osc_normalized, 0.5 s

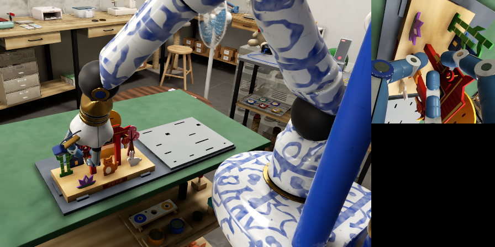R 410 353 898, 42 -3 -91, 90 -10 42, 18, tips 0 -16 147, 16 9 147, -15 8 147. Base. Camera -202 575 1334, 67 -57 -47, -61 -79 9

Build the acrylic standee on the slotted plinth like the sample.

[0.021, -0.011, 0.020, -0.025, -0.197, 0.158, 0.95, 0.000, 0.028, -0.003, -0.031, -0.019, 0.001, 0.033, -0.014, -0.002, 0.000, 0.000, 0.000]
